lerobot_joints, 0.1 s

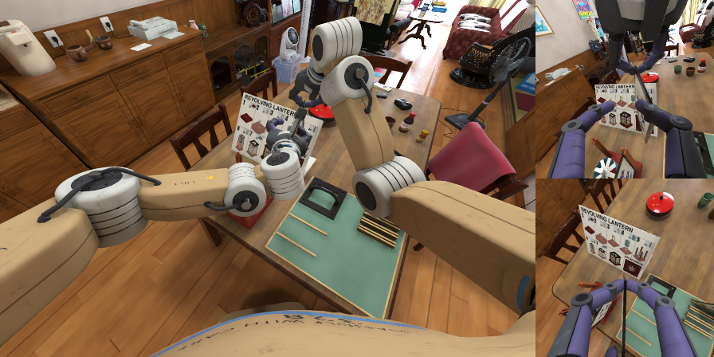R joints 54 -3 -15 81 4 -102 117, 609 -202 1176, 55 -3 -83, -25 -96 -13, 0, tips 0 -7 144, 0 7 145. L joints 68 -12 -96 77 20 -73 147, 529 -140 1168, 92 -28 -27, -34 -91 -24, 30, tips 0 24 146, 0 -23 146. Torso joints 642. Base. Head -9 51. Camera 92 -14 1505, 62 -10 -78, -16 -99 0
{"right_j1.pos": 54.1, "right_j2.pos": -2.8, "right_j3.pos": -14.9, "right_j4.pos": 81.5, "right_j5.pos": 4.2, "right_j6.pos": -102.0, "right_j7.pos": 117.2, "right_grip.pos": 0, "right_thumb_x.pos": 0.0, "right_thumb_y.pos": -6.6, "right_thumb_z.pos": 144.2, "right_index_x.pos": 0.0, "right_index_y.pos": 7.0, "right_index_z.pos": 145.1, "left_j1.pos": 68.3, "left_j2.pos": -12.1, "left_j3.pos": -96.3, "left_j4.pos": 77.0, "left_j5.pos": 19.6, "left_j6.pos": -72.6, "left_j7.pos": 146.9, "left_grip.pos": 24, "left_thumb_x.pos": 0.0, "left_thumb_y.pos": 23.5, "left_thumb_z.pos": 145.7, "left_index_x.pos": 0.0, "left_index_y.pos": -23.0, "left_index_z.pos": 146.1, "t1.pos": 641.9, "forward.pos": 0.0, "left.pos": 0.0, "turn_left.pos": 0.0, "pan.pos": -9.0, "tilt.pos": 51.0}

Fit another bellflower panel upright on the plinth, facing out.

{"right_j1.pos": 54.6, "right_j2.pos": -1.7, "right_j3.pos": -24.4, "right_j4.pos": 81.7, "right_j5.pos": 9.0, "right_j6.pos": -99.3, "right_j7.pos": 127.9, "right_grip.pos": 0, "right_thumb_x.pos": 0.0, "right_thumb_y.pos": 19.1, "right_thumb_z.pos": 128.3, "right_index_x.pos": 0.0, "right_index_y.pos": -30.0, "right_index_z.pos": 118.4, "left_j1.pos": 68.3, "left_j2.pos": -12.2, "left_j3.pos": -96.1, "left_j4.pos": 76.8, "left_j5.pos": 19.5, "left_j6.pos": -72.5, "left_j7.pos": 146.8, "left_grip.pos": 24, "left_thumb_x.pos": 0.0, "left_thumb_y.pos": 23.5, "left_thumb_z.pos": 145.7, "left_index_x.pos": 0.0, "left_index_y.pos": -23.0, "left_index_z.pos": 146.1, "t1.pos": 641.9, "forward.pos": -0.1, "left.pos": -0.2, "turn_left.pos": 0.0, "pan.pos": -9.1, "tilt.pos": 51.1}
